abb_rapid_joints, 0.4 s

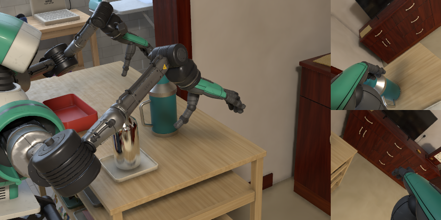R joints 19 105 16 112 98 -74 26, 467 -371 321, 0 0 -100, 100 0 0, 96, tips 17 -37 107, 21 129 108, 4 130 108, -13 130 105, -30 124 85. L joints 96 28 -52 106 58 -112 60, 508 65 324, 0 0 -100, -100 0 0, 96, tips 15 12 123, 21 -106 124, 4 -106 125, -13 -107 122, -28 -104 102. Torso joints 207. Base. Camera -106 -1211 834, 43 79 -42, 86 -50 -6
T_ROB_R: MoveAbsJ [18.6,105.1,16.4,111.9,98.1,-73.8,26.4], vmax, fine, tool0;
T_ROB_R: g_MoveTo 96.0;
T_ROB_R: Set_thumb [16.6,-36.6,106.6];
T_ROB_R: Set_index [21.1,128.9,107.6];
T_ROB_R: Set_middle [3.8,130.2,108.1];
T_ROB_R: Set_ring [-12.7,130.3,104.9];
T_ROB_R: Set_little [-30.5,124.0,84.7];
T_ROB_L: MoveAbsJ [96.3,27.5,-52.0,105.9,58.2,-112.3,60.0], vmax, fine, tool0;
T_ROB_L: g_MoveTo 96.0;
T_ROB_L: Set_thumb [15.1,12.0,123.1];
T_ROB_L: Set_index [21.1,-105.7,124.2];
T_ROB_L: Set_middle [4.0,-106.2,125.3];
T_ROB_L: Set_ring [-12.5,-106.9,121.6];
T_ROB_L: Set_little [-28.1,-104.4,102.2];
Set_torso [207.2];
Set_base [0.0,0.0,0.0];

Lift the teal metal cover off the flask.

T_ROB_R: MoveAbsJ [19.0,101.5,15.1,109.3,98.9,-72.5,25.4], vmax, fine, tool0;
T_ROB_R: Set_thumb [15.2,-36.6,106.2];
T_ROB_R: Set_index [21.0,129.4,107.1];
T_ROB_R: Set_middle [3.9,130.1,108.1];
T_ROB_R: Set_ring [-12.6,130.7,104.6];
T_ROB_R: Set_little [-30.4,125.1,83.1];
T_ROB_L: MoveAbsJ [96.3,27.5,-52.0,105.8,58.2,-112.3,60.0], vmax, fine, tool0;
Set_base [0.0,-0.1,0.0];
